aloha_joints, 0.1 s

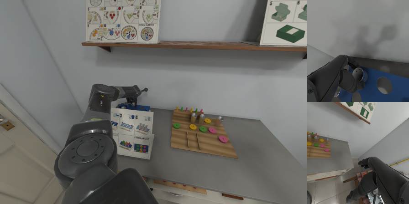R joints 126 50 -63 104 96 -115 55, 351 -233 587, 0 0 -100, 100 0 0, 96, tips 15 -12 123, 21 106 124, 4 106 125, -13 107 122, -28 104 102. L joints 79 73 -107 53 64 -54 83, 390 764 95, 0 0 -100, -8 -100 0, 37, tips 16 -20 124, 24 -73 126, 6 -72 125, -10 -42 57, -22 -41 52. Torso joints 396. Base. Head 50 35. Camera 46 69 664, 52 63 -58, 77 -64 0
[1.377, 1.282, -1.875, 0.921, 1.125, -0.947, 1.450, 0.39, 0.016, -0.020, 0.124, 0.024, -0.073, 0.126, 0.006, -0.072, 0.125, -0.010, -0.042, 0.057, -0.022, -0.041, 0.052, 2.193, 0.875, -1.105, 1.815, 1.676, -2.006, 0.963, 1.00, 0.015, -0.012, 0.123, 0.021, 0.106, 0.124, 0.004, 0.106, 0.125, -0.013, 0.107, 0.122, -0.028, 0.104, 0.102, 0.396, 0.000, 0.000, 0.000, 0.880, 0.619]

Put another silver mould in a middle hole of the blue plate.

[1.375, 1.281, -1.876, 0.919, 1.128, -0.946, 1.449, 0.37, 0.016, -0.019, 0.124, 0.024, -0.072, 0.125, 0.007, -0.071, 0.125, -0.010, -0.043, 0.058, -0.022, -0.041, 0.053, 2.193, 0.874, -1.105, 1.814, 1.675, -2.007, 0.964, 1.00, 0.015, -0.012, 0.123, 0.021, 0.106, 0.124, 0.004, 0.106, 0.125, -0.013, 0.107, 0.122, -0.028, 0.104, 0.102, 0.396, 0.000, 0.000, 0.000, 0.879, 0.619]
